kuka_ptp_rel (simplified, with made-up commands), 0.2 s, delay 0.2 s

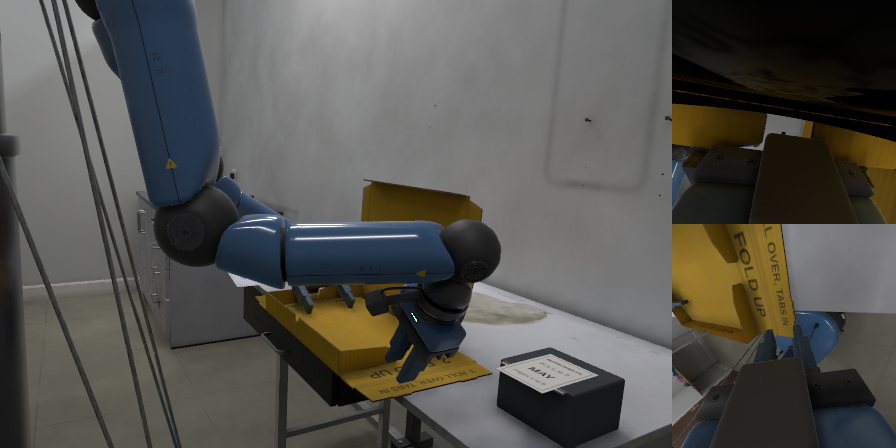R joints 29 4 89 29 -107 -23, 416 -284 780, 1 52 -86, 0 -86 -52, 26. L joints 12 24 36 60 -86 59, 507 109 741, 0 -89 -47, 100 0 0, 94. Torso joints 684. Base. Camera -4 -827 1087, 48 86 -15, 88 -48 4

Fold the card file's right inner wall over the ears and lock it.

R: PTP_REL {A1 2.19, A2 2.17, A3 -7.91, A4 0.70, A5 2.15, A6 -4.44}
L: PTP_REL {A1 0.07, A2 -0.02, A3 0.01, A4 0.01, A5 -0.06, A6 -0.06}
